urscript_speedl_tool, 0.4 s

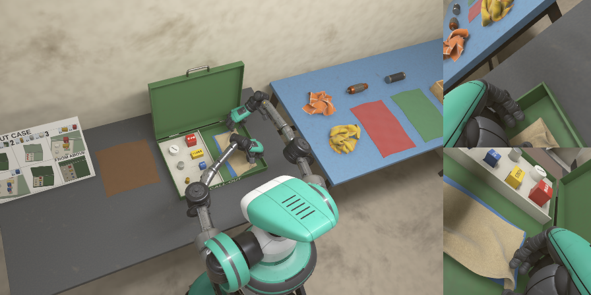R 260 1591 1154, -1 100 -1, -93 -1 -36, 27, tips 15 26 124, 21 68 125, 4 68 125, -12 69 121, -28 70 109. L 339 1586 976, 0 100 0, -90 0 -43, 27, tips 15 -26 125, 21 -68 126, 4 -68 126, -13 -69 122, -28 -70 109. Base. Camera 1637, 10 83 54, 99 -12 0

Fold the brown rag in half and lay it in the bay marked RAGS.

speedl(in_tool([0.007, 0.023, -0.086, 0.00, 0.00, 0.00]), a=5) # right
rq_move(163) # right
set_thumb([0.000, -0.007, 0.000]) # right
set_index([0.000, 0.007, 0.000]) # right
set_middle([0.000, 0.009, 0.000]) # right
set_ring([0.000, 0.010, 0.000]) # right
set_little([0.000, 0.008, 0.000]) # right
speedl(in_tool([0.005, 0.023, -0.087, 0.00, 0.01, 0.00]), a=5) # left
rq_move(163) # left
set_thumb([0.000, 0.012, 0.000]) # left
set_index([0.000, -0.008, 0.000]) # left
set_middle([0.000, -0.010, 0.000]) # left
set_ring([0.000, -0.007, 0.000]) # left
set_little([0.000, -0.010, 0.000]) # left
set_base([0.000, 0.000, 0.000])
